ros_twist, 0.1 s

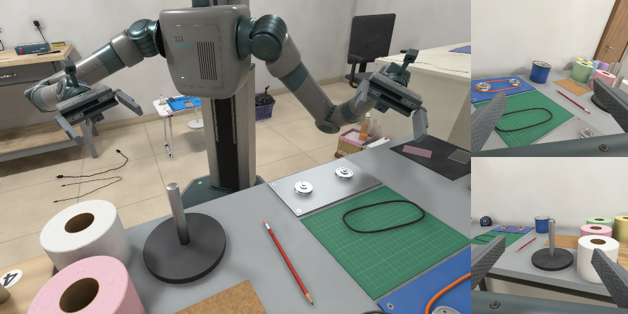R 571 13 166, 45 89 -7, 87 -45 -18, 128. L 369 587 152, 99 -10 -7, -7 -91 41, 128. Camera 954 469 391, -78 -33 -53, -35 93 -5

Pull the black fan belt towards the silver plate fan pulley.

right_twist: {linear: {x: -0.005, y: 0.003, z: 0.001}, angular: {x: 0.00, y: 0.01, z: 0.00}}
right_gripper: {position: 0.128}
left_twist: {linear: {x: 0.004, y: -0.003, z: -0.001}, angular: {x: 0.00, y: 0.00, z: 0.00}}
left_gripper: {position: 0.120}
